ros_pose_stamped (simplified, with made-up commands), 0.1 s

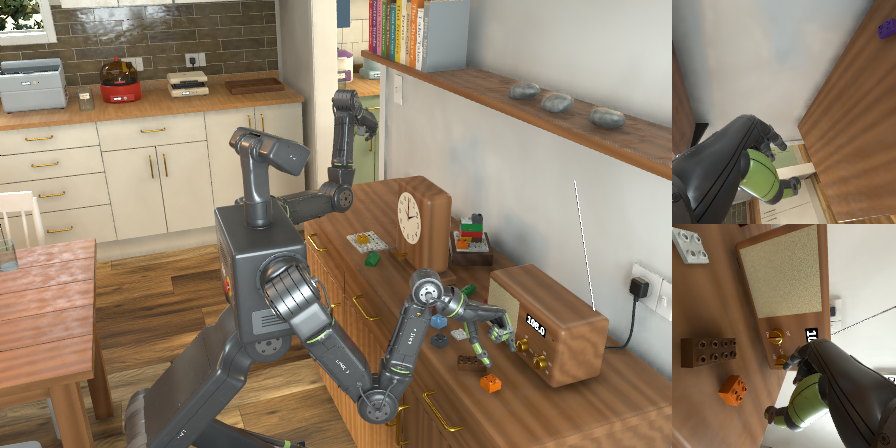R 452 -385 86, 23 -60 -77, 96 26 9, 38, tips 15 11 124, 15 83 125, 6 44 74, -10 40 67, -22 39 60. L 481 542 303, -8 61 -79, -99 -12 1, 26, tips 15 -18 124, 15 -75 126, 7 -43 74, -10 -40 66, -22 -39 59. Base. Camera -215 -1303 888, 28 87 -41, 95 -32 -2
right_pose: {position: {x: 0.4519, y: -0.3855, z: 0.0858}, orientation: {x: 0.582, y: 0.739, z: -0.172, w: 0.293}}
right_gripper: {position: 0.0376}
right_thumb: {thumb_x: 0.0154, thumb_y: 0.0108, thumb_z: 0.1244}
right_index: {index_x: 0.0150, index_y: 0.0833, index_z: 0.1254}
right_middle: {middle_x: 0.0062, middle_y: 0.0437, middle_z: 0.0742}
right_ring: {ring_x: -0.0098, ring_y: 0.0401, ring_z: 0.0665}
right_little: {little_x: -0.0215, little_y: 0.0391, little_z: 0.0600}
left_pose: {position: {x: 0.4808, y: 0.5420, z: 0.3032}, orientation: {x: -0.707, y: 0.628, z: 0.245, w: 0.213}}
left_gripper: {position: 0.0261}
left_thumb: {thumb_x: 0.0148, thumb_y: -0.0179, thumb_z: 0.1243}
left_index: {index_x: 0.0150, index_y: -0.0748, index_z: 0.1256}
left_middle: {middle_x: 0.0065, middle_y: -0.0433, middle_z: 0.0737}
left_ring: {ring_x: -0.0101, ring_y: -0.0399, ring_z: 0.0661}
left_little: {little_x: -0.0216, little_y: -0.0387, little_z: 0.0593}
base: {forward: 0.0000, left: 0.0000, turn_left: 0.000}

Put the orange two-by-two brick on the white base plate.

right_pose: {position: {x: 0.4398, y: -0.3878, z: 0.0689}, orientation: {x: 0.596, y: 0.749, z: -0.174, w: 0.234}}
right_gripper: {position: 0.0378}
right_thumb: {thumb_x: 0.0153, thumb_y: 0.0108, thumb_z: 0.1245}
right_index: {index_x: 0.0153, index_y: 0.0832, index_z: 0.1252}
right_middle: {middle_x: 0.0062, middle_y: 0.0437, middle_z: 0.0743}
right_ring: {ring_x: -0.0099, ring_y: 0.0405, ring_z: 0.0659}
right_little: {little_x: -0.0212, little_y: 0.0387, little_z: 0.0593}
left_pose: {position: {x: 0.4805, y: 0.5417, z: 0.3033}, orientation: {x: -0.707, y: 0.628, z: 0.245, w: 0.213}}
left_gripper: {position: 0.0256}
left_thumb: {thumb_x: 0.0147, thumb_y: -0.0181, thumb_z: 0.1243}
left_index: {index_x: 0.0149, index_y: -0.0750, index_z: 0.1256}
left_middle: {middle_x: 0.0065, middle_y: -0.0432, middle_z: 0.0738}
left_ring: {ring_x: -0.0101, ring_y: -0.0399, ring_z: 0.0662}
left_little: {little_x: -0.0213, little_y: -0.0386, little_z: 0.0592}
base: {forward: 0.0000, left: 0.0001, turn_left: 0.000}
